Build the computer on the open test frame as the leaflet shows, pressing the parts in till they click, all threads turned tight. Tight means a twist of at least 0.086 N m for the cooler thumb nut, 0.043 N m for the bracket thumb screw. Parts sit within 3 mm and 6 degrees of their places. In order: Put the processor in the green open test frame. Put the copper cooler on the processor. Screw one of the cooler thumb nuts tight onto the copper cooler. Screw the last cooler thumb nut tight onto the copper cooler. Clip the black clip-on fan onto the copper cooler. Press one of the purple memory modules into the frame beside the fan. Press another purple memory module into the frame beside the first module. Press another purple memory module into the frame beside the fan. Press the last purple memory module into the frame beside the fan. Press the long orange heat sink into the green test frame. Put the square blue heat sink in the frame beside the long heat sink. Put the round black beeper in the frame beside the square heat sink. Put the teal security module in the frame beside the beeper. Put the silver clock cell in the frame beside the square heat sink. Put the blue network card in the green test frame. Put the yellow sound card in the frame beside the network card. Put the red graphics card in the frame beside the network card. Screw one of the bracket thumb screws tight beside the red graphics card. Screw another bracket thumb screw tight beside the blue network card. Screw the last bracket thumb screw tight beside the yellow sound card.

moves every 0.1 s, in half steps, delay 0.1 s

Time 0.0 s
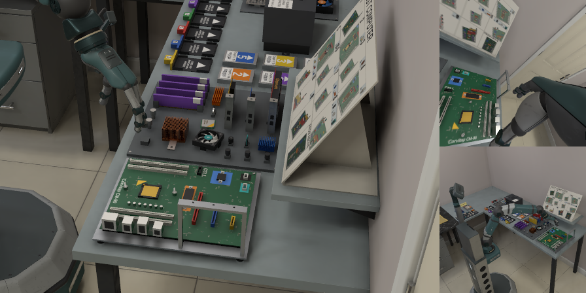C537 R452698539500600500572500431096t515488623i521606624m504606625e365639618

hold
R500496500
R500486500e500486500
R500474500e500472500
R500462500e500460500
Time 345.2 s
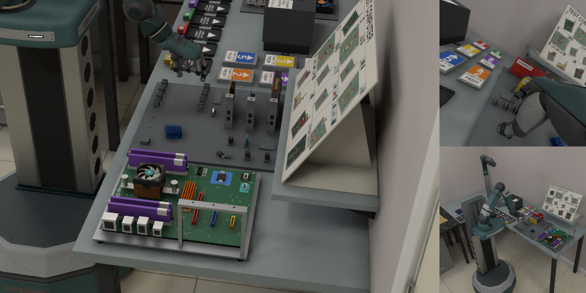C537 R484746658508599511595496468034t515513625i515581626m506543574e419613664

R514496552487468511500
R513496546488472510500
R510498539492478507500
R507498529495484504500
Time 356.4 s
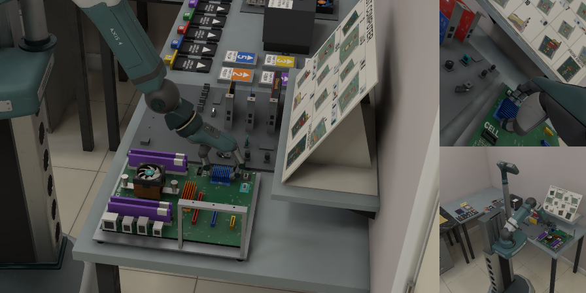C537 R503753560508600496598491484033t515523624i524571625m506571624e421630573

R498508500t501509498i499496499m500496499
R498502502t500499500i500501500m500501500
R498498502t500497500i500503500m500503500
R498496500t500495500i500504500m500504500
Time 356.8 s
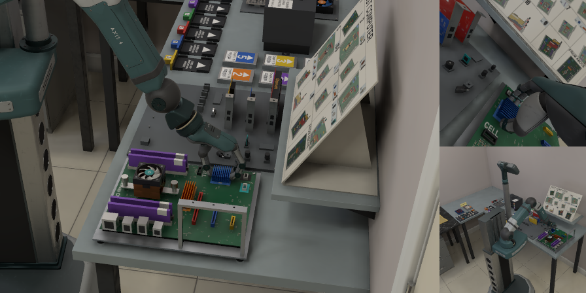C537 R503752560507600496598492484037t515521624i524573625m506573624e421630573

R498494500
R498478500
R503462504
R518464514502500498500
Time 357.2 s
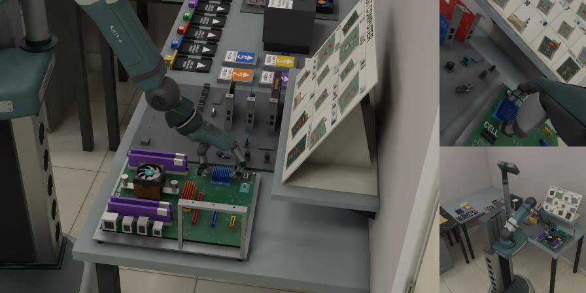C537 R503751560507600496598492484044t515517624i524576625m506577624e420628573

R532476526503498496500m500500501
R534490528503498496500i500501501
R525496521501498496500t501500501
R511500511
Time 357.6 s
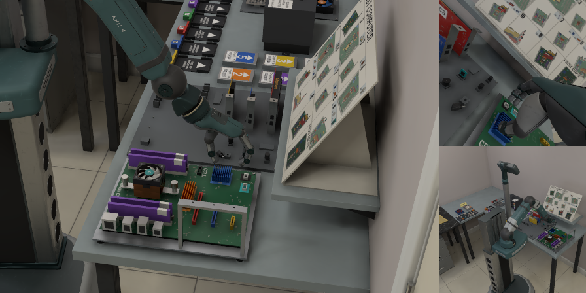C537 R508745564509600498598490485045t515517624i524577625m506577625e419627575

hold
Rm500501500
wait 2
Rt500497500i499504500m500496498
R500498500t500488501i497514501m499480487
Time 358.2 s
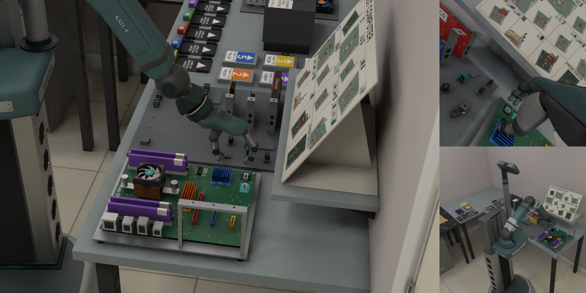C537 R510745566510599498598490485046t515517625i524577626m506577625e420628576

Rt500478500i495522500m499472471
Rt500476498i494522497m500473458
Rt500483497i494514496m501487465
Rm501495480
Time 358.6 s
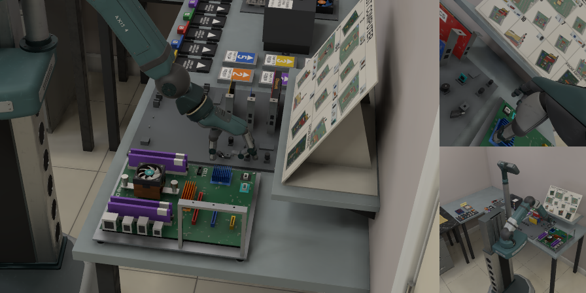C537 R510745566510599498598489485062t515497625i519600626m505548595e420627576

Rm500499492
Ri500504499
hold
B493500500
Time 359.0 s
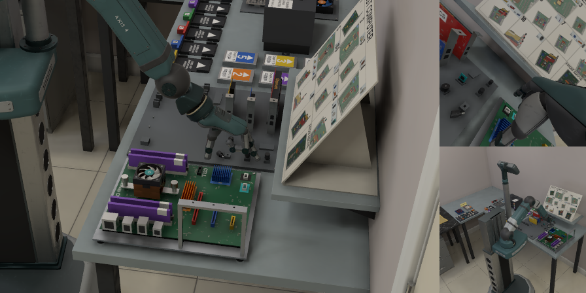C537 R510745566510599498598489485070t515488623i515604624m506543574e420627576

B479500500
B463500501
B451500501
B446500501
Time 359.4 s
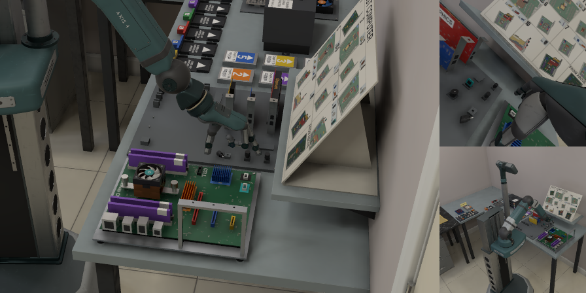C537 R510745576510599498598489485071t515488623i516605624m506543574e420627589

B447500500
B455500500
B469500500
B486500500
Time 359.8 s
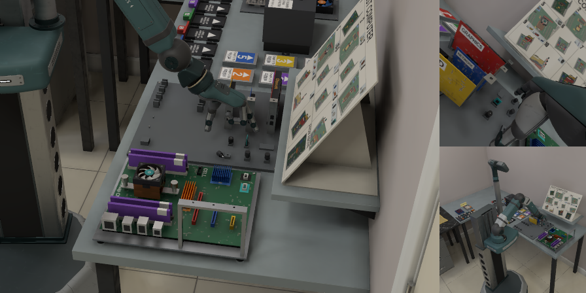C537 R510745595510599498598489485071t515488623i516605624m506543574e420627605

hold
hold
hold
hold
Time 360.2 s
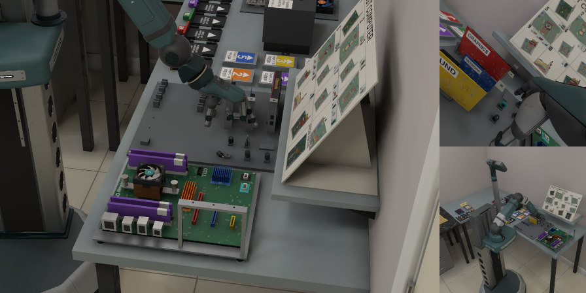C537 R509745598510599498598489485071t515488623i516605624m506543574e420627608

hold
hold
R500502500t500506502i500497501
R500504500t500518502i500489502
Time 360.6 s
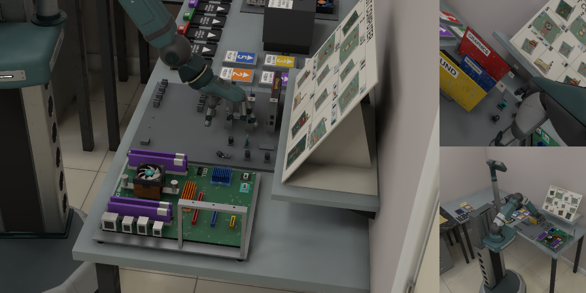C537 R510745598510599498598489485071t515488623i516605624m506543574e420627608

R500506500t500516501i500488501
R500506500t500511500i500487500
R498506500t500509500i500489500
R498506500t500513500i500488500
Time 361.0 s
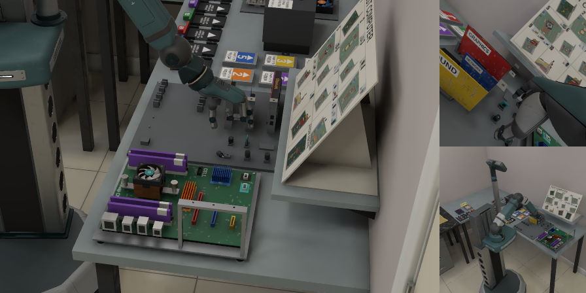C537 R510746598510599498598489485048t515505625i516592625m506543574e420628608

R498506500t500512500i500488500
R500506502t500510500i500488500
R500506502t500509500i500488500
R500506500t500509500i500489500
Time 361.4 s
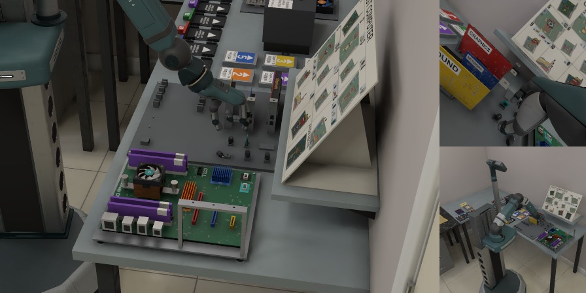C537 R509747598510599498598489485027t515518625i516577625m506543574e421629608

R500506500t500503500i499495500
R500506500t500504500i499496500
R498506500t500504499i500496499
R498508500t500503500i500498500
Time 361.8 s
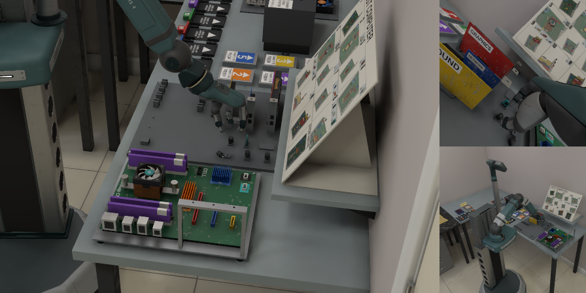C537 R510749599510599498598489485014t515526625i515567626m506543574e421630608

R500520500t500501500
R500532500
R500534500
R500524500
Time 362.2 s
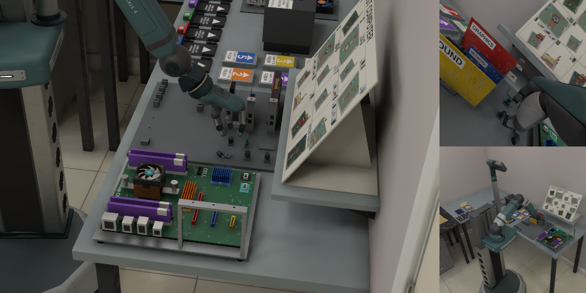C537 R509753599510599498598490485012t515528625i515566626m506543574e423633608

R500514500
hold
hold
hold
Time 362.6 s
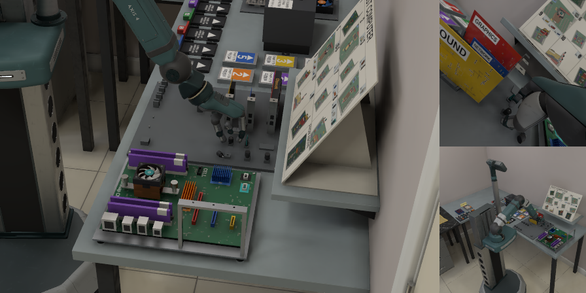C537 R510756599510599498598489485012t515528625i515566626m506543574e424635608

Rt500506500i501494500
hold
Rt500506500i500494500
Rt500505500i500494500
Rt500505500i501494500
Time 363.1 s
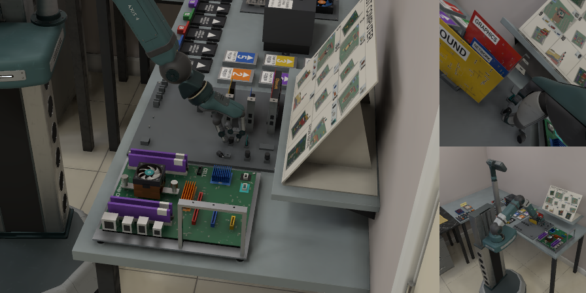C537 R510756599510599498598489485003t515533625i516560626m506543574e424635608

Rt500503499i501496499
Rt500507497i501493497m500500498
Rt501511496i501490496m500500497
Rt501512496i501490496m500500497
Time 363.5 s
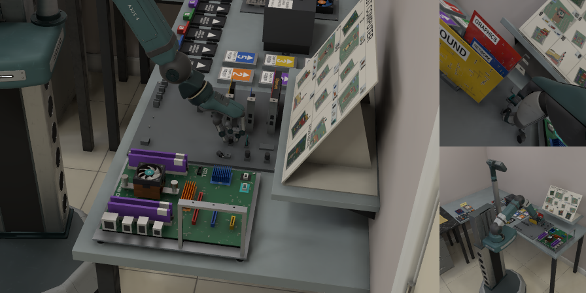C537 R510756599510599498598489485001t515534625i516558626m506543573e424635608

Ri502489496m500500497
Rm500500497
Rm500500497
hold
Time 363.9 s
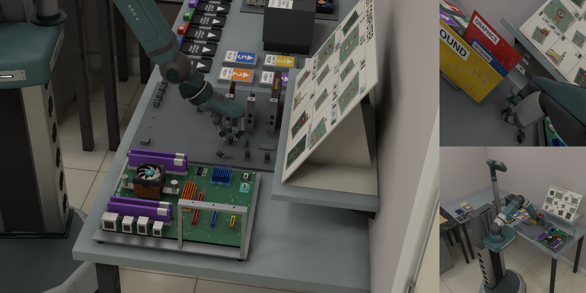C537 R510756599510599498598489485001t515535624i516557625m506544569e424635608

R498492500m500500497
R500478500
R512460498m500500497
R530444496
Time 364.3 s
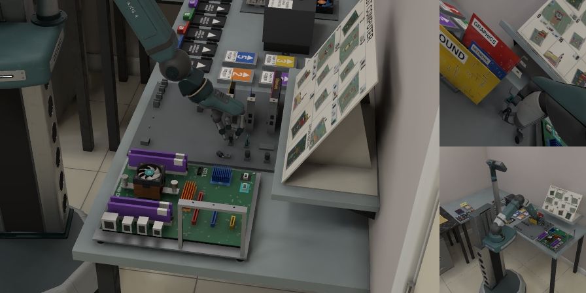C537 R510753598510599498598489485001t515535624i516557625m506544566e424634608

R537444493m500500497
R533456494
R520476495
R508488499m500501499
